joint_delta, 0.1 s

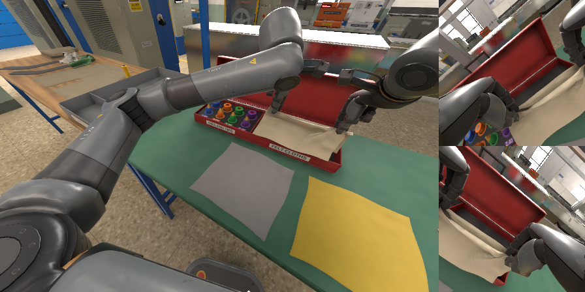R joints 97 92 -73 114 -98 81 -118, 519 -228 164, 0 0 -100, 95 -30 0, 0, tips 18 39 123, 24 55 125, 6 55 124, -14 43 57. L joints 82 37 -53 105 60 -91 62, 577 -54 167, -1 -1 -100, -96 28 1, 0, tips 16 -37 123, 24 -51 124, 6 -50 124, -14 -43 57. Torso joints 461. Base. Head 14 46. Camera 128 20 418, 68 17 -72, 25 -97 0

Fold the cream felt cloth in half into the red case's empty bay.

R502507505516505507508500t505535481i498479490m500482490r500499500 L495507505521503490509500t507462480i498519490m500517489r500500500 B500500500
